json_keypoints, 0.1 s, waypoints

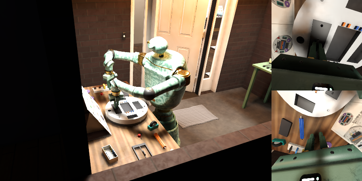R 446 -250 181, 0 0 -100, 93 37 0, 17. L 501 -55 94, 0 0 -100, -97 25 0, 7. Base. Camera 1227 1141 1022, -53 -69 -49, -80 60 3
{"right": {"points": [446.1, -250.0, 301.3, 428.7, -257.0, 181.4, 463.5, -243.1, 181.3]}, "left": {"points": [501.1, -55.7, 213.8, 487.9, -51.8, 93.8, 513.9, -58.6, 93.8]}, "base": [0.0, 0.0, 0.000]}

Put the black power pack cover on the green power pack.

{"right": {"points": [446.2, -249.6, 301.4, 428.8, -256.6, 181.4, 463.6, -242.8, 181.4]}, "left": {"points": [501.8, -56.1, 208.2, 491.5, -53.2, 88.2, 510.9, -58.2, 88.1]}, "base": [0.0, -0.2, 0.000]}
